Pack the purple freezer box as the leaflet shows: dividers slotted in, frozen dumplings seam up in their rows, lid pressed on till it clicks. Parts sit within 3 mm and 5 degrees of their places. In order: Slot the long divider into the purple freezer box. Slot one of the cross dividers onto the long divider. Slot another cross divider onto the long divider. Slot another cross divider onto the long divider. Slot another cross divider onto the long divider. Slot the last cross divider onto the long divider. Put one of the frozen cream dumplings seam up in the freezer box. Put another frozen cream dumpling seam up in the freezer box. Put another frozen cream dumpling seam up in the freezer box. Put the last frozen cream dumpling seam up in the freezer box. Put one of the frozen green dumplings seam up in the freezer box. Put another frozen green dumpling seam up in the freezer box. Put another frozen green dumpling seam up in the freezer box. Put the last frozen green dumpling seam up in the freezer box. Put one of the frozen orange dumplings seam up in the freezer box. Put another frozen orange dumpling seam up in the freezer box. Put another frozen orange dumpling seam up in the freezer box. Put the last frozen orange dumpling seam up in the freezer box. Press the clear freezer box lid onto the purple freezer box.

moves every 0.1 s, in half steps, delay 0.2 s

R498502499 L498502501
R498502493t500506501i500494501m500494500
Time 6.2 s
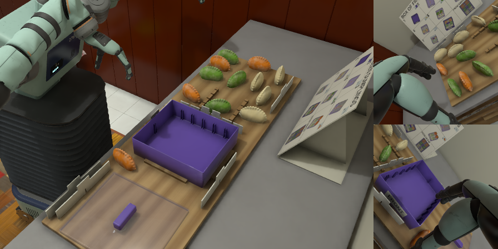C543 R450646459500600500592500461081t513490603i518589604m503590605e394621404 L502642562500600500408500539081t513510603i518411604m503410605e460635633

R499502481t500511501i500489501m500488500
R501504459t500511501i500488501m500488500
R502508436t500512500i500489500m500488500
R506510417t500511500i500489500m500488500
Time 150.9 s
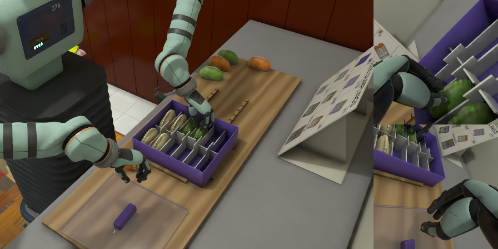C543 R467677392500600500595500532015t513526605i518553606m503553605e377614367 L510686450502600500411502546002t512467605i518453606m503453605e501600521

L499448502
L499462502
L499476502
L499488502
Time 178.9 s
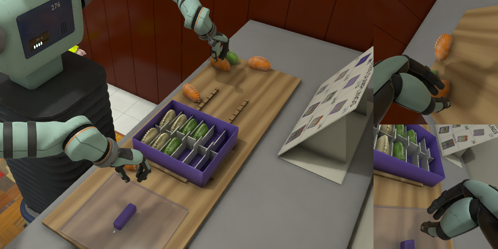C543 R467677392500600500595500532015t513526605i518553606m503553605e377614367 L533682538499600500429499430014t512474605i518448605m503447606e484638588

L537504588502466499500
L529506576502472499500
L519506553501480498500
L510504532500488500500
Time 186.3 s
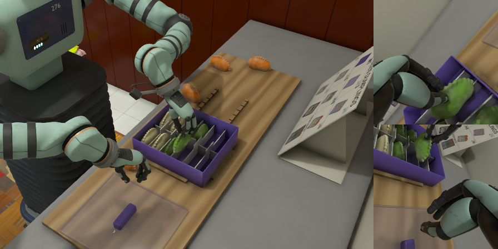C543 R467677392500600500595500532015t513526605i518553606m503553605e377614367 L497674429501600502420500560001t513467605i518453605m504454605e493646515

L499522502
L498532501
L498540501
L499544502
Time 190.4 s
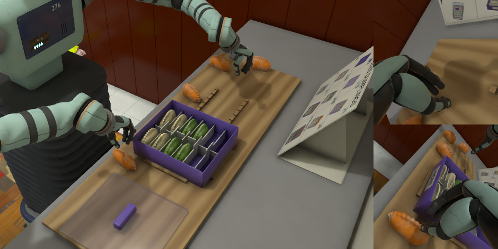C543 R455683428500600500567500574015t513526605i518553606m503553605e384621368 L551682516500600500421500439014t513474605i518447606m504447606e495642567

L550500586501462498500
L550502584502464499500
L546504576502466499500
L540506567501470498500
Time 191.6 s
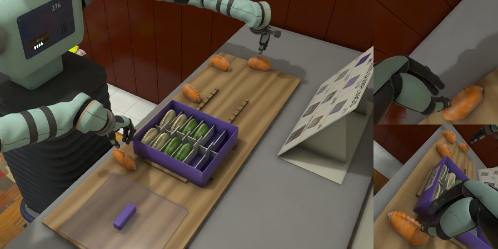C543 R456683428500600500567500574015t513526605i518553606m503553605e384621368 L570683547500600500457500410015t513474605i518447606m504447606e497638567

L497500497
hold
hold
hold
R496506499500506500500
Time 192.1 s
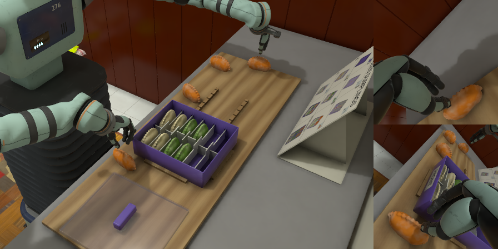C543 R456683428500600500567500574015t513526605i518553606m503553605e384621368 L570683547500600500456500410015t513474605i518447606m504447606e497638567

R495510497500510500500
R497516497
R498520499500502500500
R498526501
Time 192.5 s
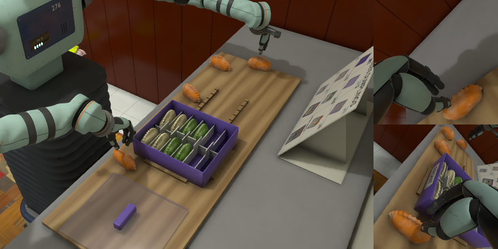C543 R455685427500600500570500571015t513526605i518553606m503553605e383622368 L570683547500600500456500410015t513474605i518447606m504447606e497638567

R498530501t500504500i500497500m500497500
R498526501t500506500i500494500m500495500
R498518499t500506500m500495500
R498510499t500506500i500494500m500494500
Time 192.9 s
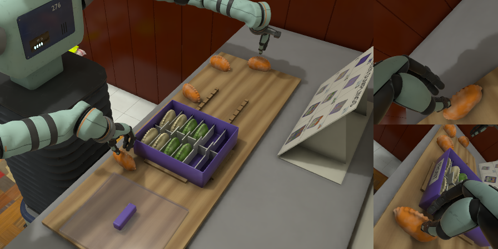C543 R455691428500600500571500571007t513529605i518549606m503550605e384625369 L570683547500600500456500410015t513474605i518447606m504447606e497638567

Rt500506500i500494500m500494500
Rt500502499i500497499m500499499
Rt500505498i500496498m500499499
R496500499i500497498
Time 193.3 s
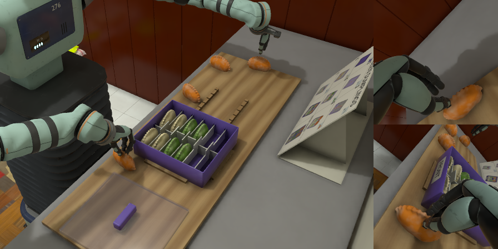C543 R455691428500600500571500571002t513532606i518546607m503546606e384626369 L570683547500600500456500410015t513474605i518447606m504447606e497638567

R498488499i500499498e502482499
R500472500t501506498
R502446501500502500500
R506424502500506500500
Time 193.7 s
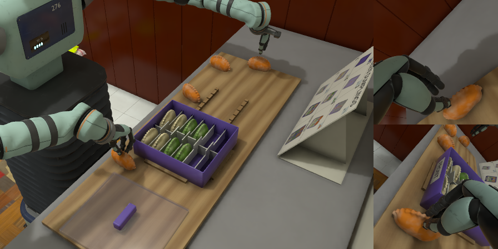C543 R455688427500600500571500571002t512532605i518545606m503547606e384623369 L570683547500600500456500410015t513474605i518447606m504447606e497638567

R523428498501518496500
R540446496502530494500
R549468494500536494500
R551486495500536492500
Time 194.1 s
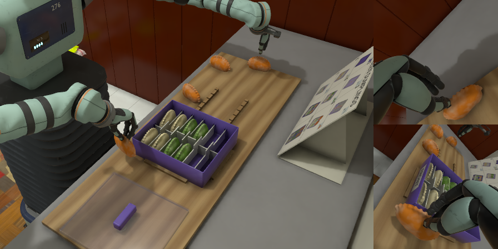C543 R461674427502600500579498561001t513533604i518547605m503547606e385615369 L570683547500600500456500410015t513474605i518447606m504447606e497638567

R551496495500536492500
R551500495500538492500
R551502495501538490500
R551502495501538490500
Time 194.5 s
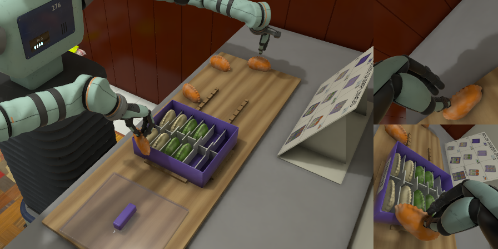C543 R474672425508600499594493533001t513533604i518547605m503547606e392616371 L570683547500600500456500410015t513474605i518447606m504447606e497638567

R551502495500538492500
R552502493500538492500
R551502495500538492500t501503499m501498498
R551502495500538492500
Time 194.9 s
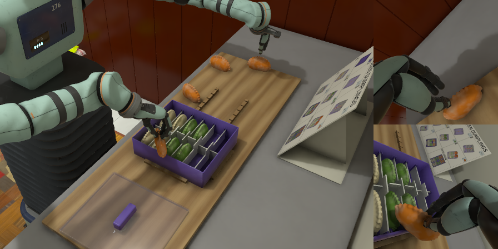C543 R485671424512599497599488508001t513533604i518547605m503547606e400621375 L570683547500600500456500410015t513474605i518447606m504447606e497638567

R551504495498536491500
R551504495498536491500
R551506495501538490500
R551506495501538490500
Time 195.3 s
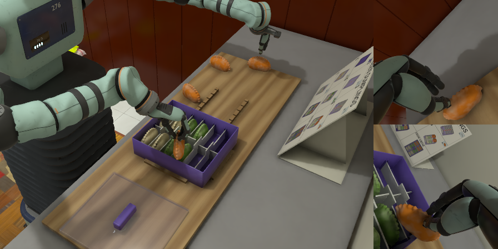C543 R497672423516598493597483481002t513532604i518547605m504547604e410625381 L570683547500600500456500410015t513474605i518447606m504447606e497638567

R551508495500538492500
R547508496498536493500
R536508497498528493500
R523506498499518496500
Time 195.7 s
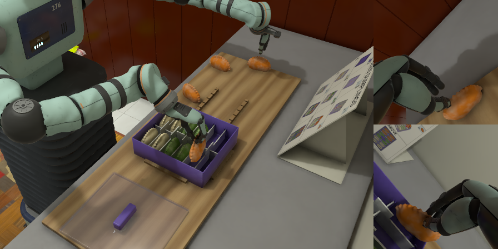C543 R509673421519597488585477452002t513532604i518547605m504547604e420629391 L570683547500600500456500410015t513474605i518447606m504447606e497638567

R511504499499508498500
R501502498
Rm500499500
R496502499501500498500
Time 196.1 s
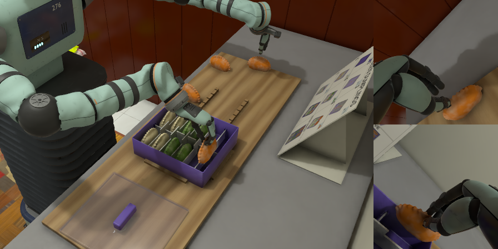C543 R512673421520597487582476448002t513532604i518547605m504547604e423630395 L570683547500600500456500410015t513474605i518447606m504447606e497638567

hold
hold
R498506501492502500500e506494508
R498512501485502500500
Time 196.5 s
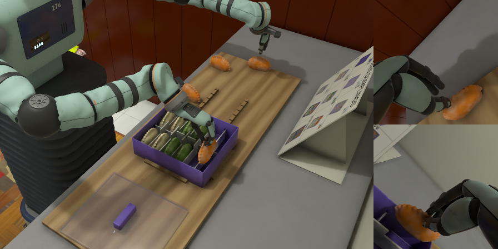C543 R512674421521597487581476447002t513532604i518547605m504547605e423630395 L570683547500600500456500410015t513474605i518447606m504447606e497638567

R498522501
R496532499
R496540499
R496542499
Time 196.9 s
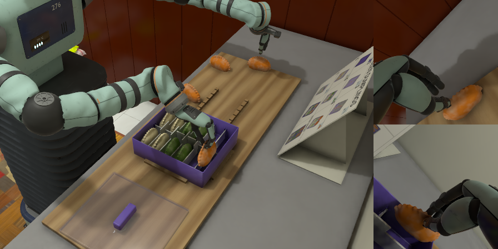C543 R512678421520596480581473448002t513532604i518547605m504547605e424632397 L570683547500600500456500410015t513474605i518447606m504447606e497638567

R496540499
R498536499
R498528501
R498520501
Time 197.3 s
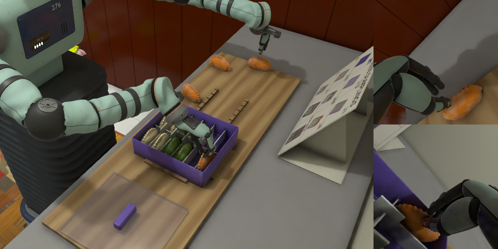C543 R512687421520596480581472448002t513532604i518547605m504547605e424636399 L570683547500600500456500410015t513474605i518447606m504447606e497638567

R498514499t500501500i500499500m500499500
R496508499t500499500i500501500m500501500e504496501
R496504499t500498500i500501500m500502500
Rt500498500i500502500m500503500
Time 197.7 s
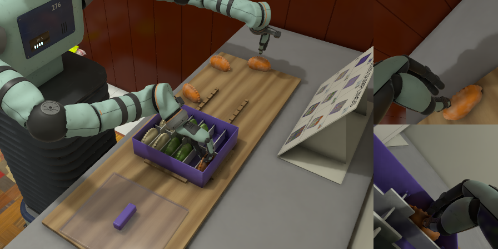C543 R512690421520596480581472448003t513531605i518547605m504547605e424638399 L570683547500600500456500410015t513474605i518447606m504447606e497638567

Rt500497500i500503500m500503500
Rt500497500i500503500
Rm500502500
hold
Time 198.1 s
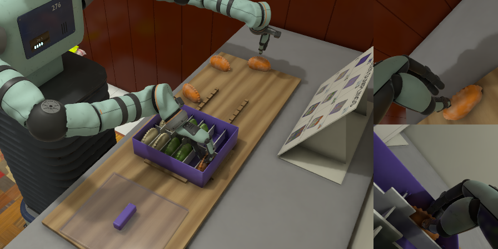C543 R512690421520596481581472448009t513529604i518550605m504550605e424637399 L570683547500600500456500410015t513474605i518447606m504447606e497638567

R498486499 L498506499
R498458499 L499518498500498500500
R496446499t500495500i500505500m500505500 L499528498502496501500
R496458499t500489500i500511500m500510500 L498530499
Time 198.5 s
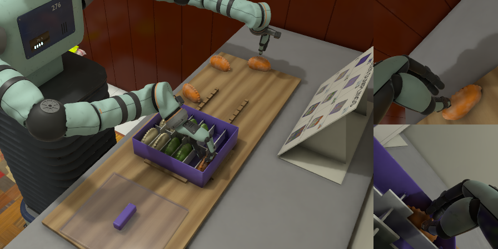C543 R512684421520596481581472448011t513528604i518551605m504552605e424636398 L570686547500600500457500410015t513474605i518447606m504447606e497639566

R487470488499500502500t500488500i500512500m500511500 L496526499t500492500i500506500m500506500
R467474475503500505500e478476465 L496520499
R447482459507498506500e461476446 L496512499t500492499i500507499m500506499
R429492442508498508500 Lt500493499i500507499m500506499
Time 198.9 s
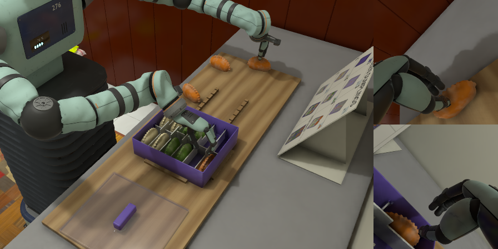C543 R507677417518597482582475448034t513516605i518563605m504563605e422631393 L570691546500600500458500409004t513469605i518452606m504452606e496641564

R418500433510498511500 Lt500496498i500503499m500502499
R417500430510500511500 Lt500494498i500503499
R417502432510500511500 L498502499
R417502432510498511500e416472451
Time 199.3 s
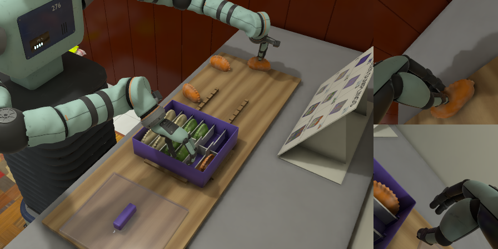C543 R492677405513598488584482448036t513515604i518564605m504563605e406628379 L570691546500600500458500409002t513468605i518454606m504453606e496641565

R417506432510498511500 Li499503499
R417510430510500511500
R420518435510500511500
R430526444508498510500
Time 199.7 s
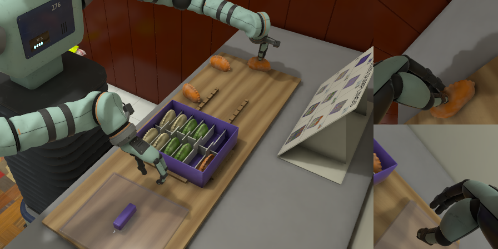C543 R472678389505600496585493448036t513515604i518564605m504563605e387623369 L570692546500600500458500409002t513467605i518454606m504453605e496641564

R447528457506498508500
R464522472505500505500
R479512484
hold
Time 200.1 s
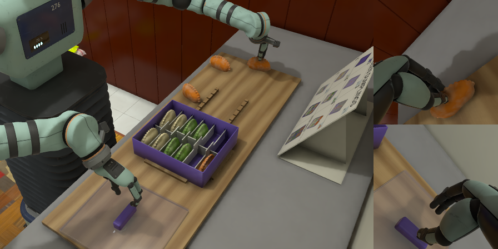C543 R462682381501600500586499449036t513515604i518564605m504563605e374621367 L570692546500600500458500409002t513467605i517454606m504453605e496641564

hold
hold
hold
L498488501
L498470499
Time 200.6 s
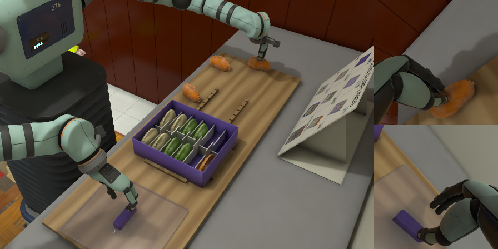C543 R461683380500600500586500449036t513515604i518564605m504563605e373621367 L570692546500600500458500409002t513467605i517454606m504453605e496641564

R498502501 L497444497500502500500
L494422492500504500500
L485418471501514498500
L475426448501524496500
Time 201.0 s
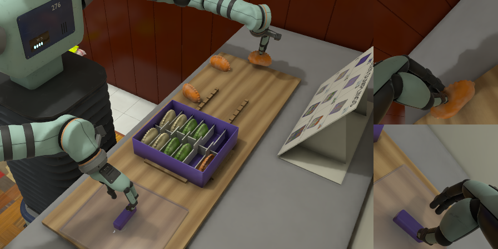C543 R461683380500600500586500449036t513515604i518564605m504563605e373621367 L569678545501600500455501411001t513467605i517454606m504453605e497637566

L468452432501532496500
L465478422501536496500
L463494420502536494500
L463500420502536494500
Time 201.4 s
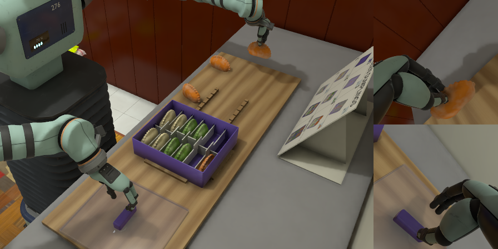C543 R461683380500600500586500449036t513515604i518564605m504563605e373621367 L563669529505600501435504424001t513467605i517454606m504453605e497635568

L463502420501538496500
L463502420501538496500
L463502420501538496500
L463502420500536494500
